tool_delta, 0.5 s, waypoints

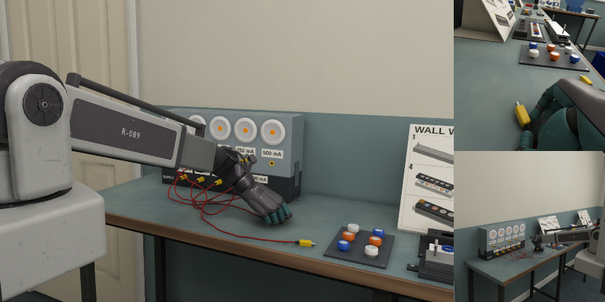R 147 388 1032, 35 87 34, 69 0 -73, 2, tips 18 32 104, 18 61 104, 6 36 87, -8 31 78, -19 32 71. Base. Camera 1205, 0 18 98, 100 -1 0

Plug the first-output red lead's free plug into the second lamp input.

R499504499512501479499t500500500i500502501m500499499r499500500l502500498 B500500500
